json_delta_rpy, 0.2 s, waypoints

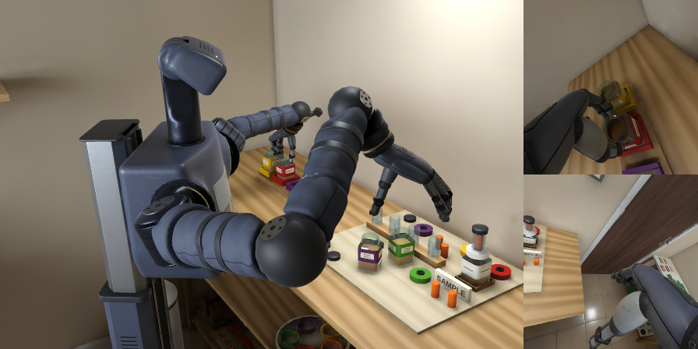R 486 -148 390, 0 0 -100, 100 0 0, 96, tips 15 -12 123, 21 106 124, 4 106 125, -13 107 122, -28 104 102. L 175 830 112, 0 0 -100, 71 -70 0, 44, tips 15 -16 124, 24 -74 125, 6 -75 125, -10 -42 56, -22 -41 51. Base. Camera 360 -1087 857, -13 91 -39, 99 12 -5

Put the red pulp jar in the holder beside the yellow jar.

{"right": {"position": {"x": 0.0, "y": -0.4, "z": -0.1}}, "left": {"position": {"x": 0.2, "y": -0.2, "z": 10.6}, "rotation": {"roll": 0.0, "pitch": 0.0, "yaw": 0.3}, "grip": 0.56, "thumb": {"thumb_x": 0.0, "thumb_y": 6.1, "thumb_z": 0.0}, "index": {"index_x": 0.0, "index_y": -8.0, "index_z": 0.0}, "middle": {"middle_x": 0.0, "middle_y": -7.0, "middle_z": 0.0}, "ring": {"ring_x": 0.0, "ring_y": 0.5, "ring_z": 2.0}, "little": {"little_x": 0.7, "little_y": 1.0, "little_z": 1.0}}, "base": {"forward": -0.1, "left": 0.0, "turn_left": 0.0}}
